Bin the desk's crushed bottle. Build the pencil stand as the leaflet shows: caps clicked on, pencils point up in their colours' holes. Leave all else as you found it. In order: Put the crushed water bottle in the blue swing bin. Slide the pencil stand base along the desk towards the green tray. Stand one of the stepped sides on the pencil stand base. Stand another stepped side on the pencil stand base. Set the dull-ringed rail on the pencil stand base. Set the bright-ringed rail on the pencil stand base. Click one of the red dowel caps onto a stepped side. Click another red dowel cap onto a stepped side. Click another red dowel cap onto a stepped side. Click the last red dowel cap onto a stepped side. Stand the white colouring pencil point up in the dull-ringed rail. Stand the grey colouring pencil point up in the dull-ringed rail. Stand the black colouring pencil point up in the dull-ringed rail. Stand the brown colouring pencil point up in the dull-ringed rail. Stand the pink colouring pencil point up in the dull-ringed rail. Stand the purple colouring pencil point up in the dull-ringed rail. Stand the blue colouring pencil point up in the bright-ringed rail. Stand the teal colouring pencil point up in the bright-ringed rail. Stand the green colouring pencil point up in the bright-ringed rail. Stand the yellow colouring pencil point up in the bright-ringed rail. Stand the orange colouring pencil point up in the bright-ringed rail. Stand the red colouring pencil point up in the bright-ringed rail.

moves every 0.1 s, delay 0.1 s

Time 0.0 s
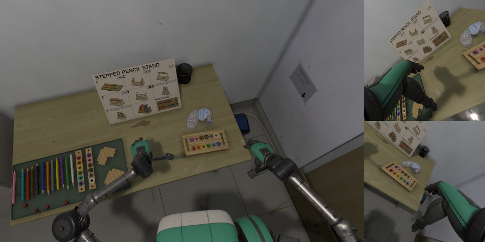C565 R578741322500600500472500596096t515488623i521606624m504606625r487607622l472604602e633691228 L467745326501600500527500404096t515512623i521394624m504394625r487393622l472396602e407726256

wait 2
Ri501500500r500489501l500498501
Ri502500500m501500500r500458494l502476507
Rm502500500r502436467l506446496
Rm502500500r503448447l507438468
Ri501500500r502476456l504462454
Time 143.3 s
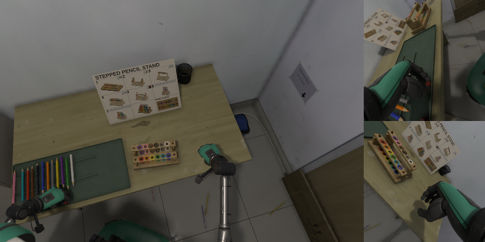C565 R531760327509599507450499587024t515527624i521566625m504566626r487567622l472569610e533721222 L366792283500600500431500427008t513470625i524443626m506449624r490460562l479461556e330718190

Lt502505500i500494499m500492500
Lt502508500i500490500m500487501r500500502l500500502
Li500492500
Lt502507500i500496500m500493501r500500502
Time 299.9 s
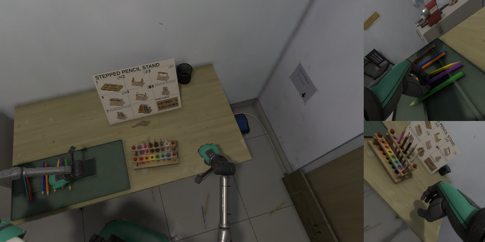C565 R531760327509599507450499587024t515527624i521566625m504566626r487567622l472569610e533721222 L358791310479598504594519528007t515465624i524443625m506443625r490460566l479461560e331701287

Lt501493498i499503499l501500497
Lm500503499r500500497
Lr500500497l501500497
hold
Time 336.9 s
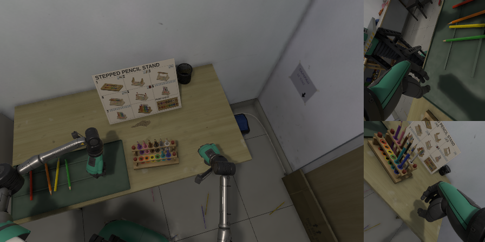C565 R531760327509599507450499587024t515527624i521566625m504566626r487567622l472569610e533721222 L408770317515599505545489589012t515466625i524439626m506440625r490460566l479461560e346709293

L453513494493524518500e499478509
L450514493495525516500e495478506
L447515492496527513500e490476503
L444516491497528511500e485475499
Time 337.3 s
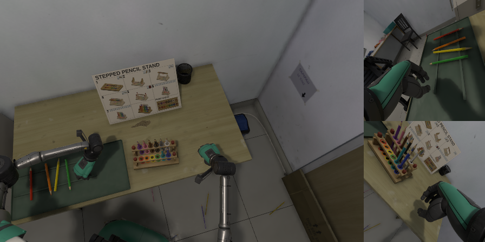C565 R531760327509599507450499587024t515527624i521566625m504566626r487567622l472569610e533721222 L387777315490599497574509567012t515466625i524439626m506440625r490460566l479461560e344700296

L449514492499525508500e481482494
L460511493500520505500e481491491
L473508495499513503500e485496492
L484504497500508501500
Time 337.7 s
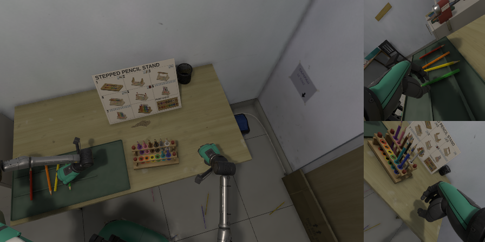C565 R531760327509599507450499586024t515527624i521566625m504566626r487567622l472569610e533721222 L368782312480598501590518539012t515466625i524439626m506440625r490460566l479461560e337695293

L492502499500504501500
L496501500500502501500
hold
hold
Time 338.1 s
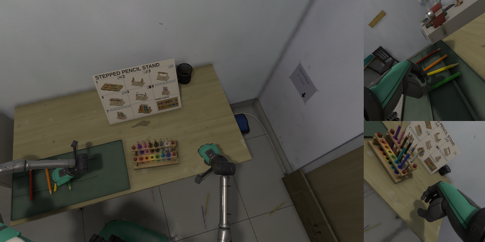C565 R531760327509599507450499587024t515527624i521566625m504566626r487567622l472569610e533721222 L365783312479598502592519534012t515466625i524439626m506440625r490460566l479461560e335695292

hold
L500511500
L500520501500501500500
L499518501
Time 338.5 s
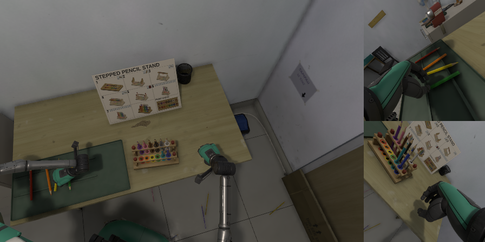C565 R531760327509599507450499587024t515527624i521566625m504566626r487567622l472569610e533721222 L364787312479598502592520534012t515466625i524439626m506440625r490460566l479461560e337697293

L500510500
L500505499
L500504499
L500503500
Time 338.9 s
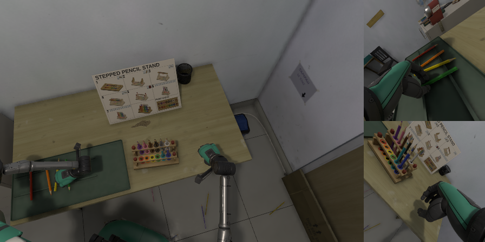C565 R531760327509599507450499587024t515527624i521566625m504566626r487567622l472569610e533721222 L364791312479598502592519533012t515466625i524439626m506440625r490460566l479461560e338698293

L500503500
hold
hold
Lt500496500i500504500m500503500
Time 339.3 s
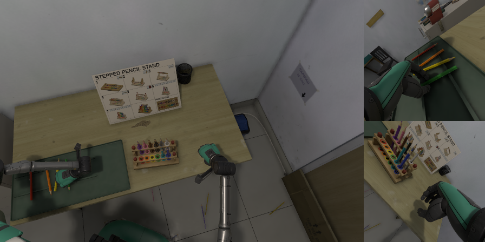C565 R531760327509599507450499587024t515527624i521566625m504566626r487567622l472569610e533721222 L365791312479598502592519533012t515466625i524439626m506440625r490460566l479461560e339699293

Lt500494500i500506500m500505500
Li500506500m500505500
Lt500497499i500502499m500501499
Lt500493497i499503498m500502498r500500498l500500498
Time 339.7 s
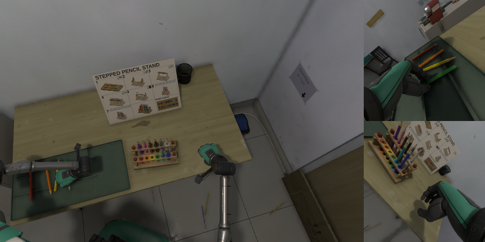C565 R531760327509599507450499587024t515527624i521566625m504566626r487567622l472569610e533721222 L364791312479598502592519533007t515464625i524443626m506442626r490460566l479461560e339699293

Lr500500497
Lt500492498i499505499m500505499l501500497
L500500500t501493498r500500497
Lm499505498r500500497l501499498
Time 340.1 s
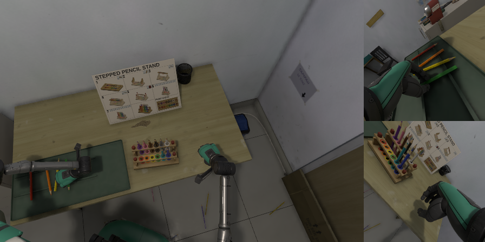C565 R531760327509599507450499587024t515527624i521566625m504566626r487567622l472569610e533721222 L364791312479598502592519533006t515463625i524443626m507442626r490460563l479461557e339699293

hold
Lr500499498l500499498
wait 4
L500501500
hold
hold
L501484500500499499500t501491498i499505498m500505498r499499499l500500499
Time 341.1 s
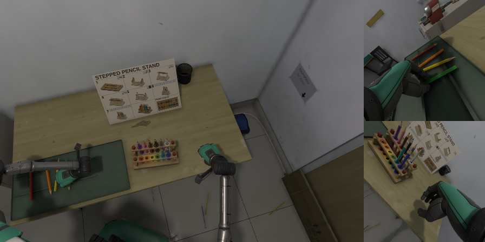C565 R531760327509599507450499587024t515527624i521566625m504566626r487567622l472569610e533721222 L364791312479598502592519533006t515463624i524443626m506442626r491459560l479460554e339699293

L504468501500498498500t501490498i499506498r499499498l500499498
L515460505501492492500t502489497
L527461507501485485500m500505498r500499498l500499498
L535465509501481481500r500499498
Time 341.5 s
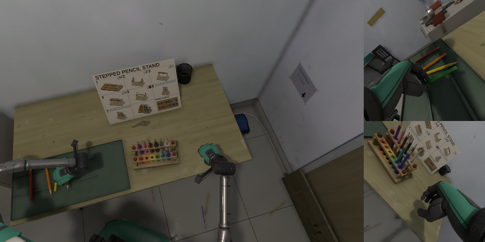C565 R531760327509599507450499587024t515527624i521566625m504566626r487567622l472569610e533721222 L367781313484599502591514538006t515463625i524443626m506442626r490458558l478459553e335694292

L538471510501479479500
L539475510500479478500
L539477509500479478500
L539479509501479478500
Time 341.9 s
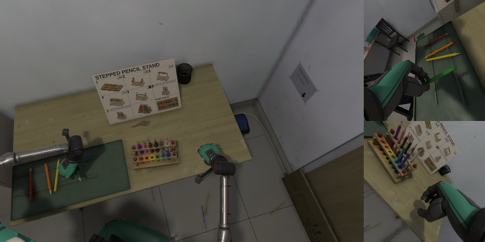C565 R531760327509599507450499587024t515527624i521566625m504566626r487567622l472569610e533721222 L386767317517599503574486565005t516463625i524443626m507442626r490457556l478458551e331690290

L540482509501478478500
L540485508501478477500e495497496
L540487508501479477500e494497495
L540487508501479477500
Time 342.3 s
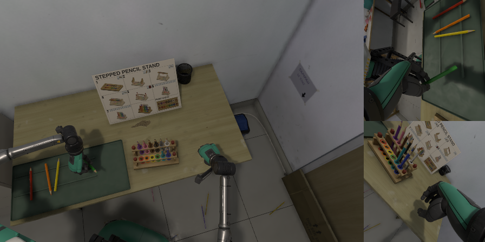C565 R531760327509599507450499587024t515527624i521566625m504566626r487567622l472569610e533721222 L404759320544589513543466584005t516463625i524443626m507442626r490457556l478458551e329688288

L540488508501479478500
L541489507501478478500
L542489507501478477500
L541489507501479477500
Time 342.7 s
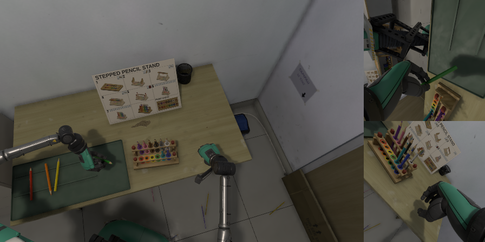C565 R531760327509599507450499587024t515527624i521566625m504566626r487567622l472569610e533721222 L422753324563572531504458591005t516463625i524443626m507442626r490457556l478458551e327690286

L541490507501479477500
L542491507502479477500
L543492507502479478500
L543494507502478478500
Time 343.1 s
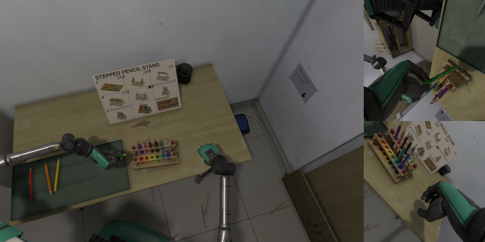C565 R531760327509599507450499587024t515527624i521566625m504566626r487567622l472569610e533721222 L440748328570549552464462585005t516463625i524443626m507442626r490457556l478458551e328693286

L542497506501479478500e514510510
L535499504501483482500
L528500502501488486500e520489518
L524499500500490488500e527473523
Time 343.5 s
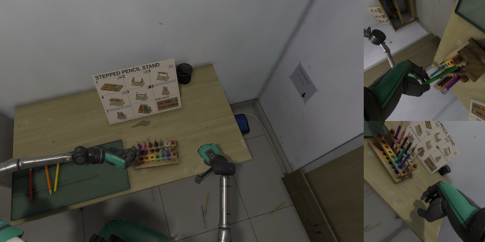C565 R531760327509599507450499587024t515527624i521566625m504566626r487567622l472569610e533721222 L455746331564530571434475571005t516463625i524443626m507442626r490457556l478458551e335694292

L520500503500490489500e529475522
L525501505501487487500
L535504507501483483500
L533508506501483484500
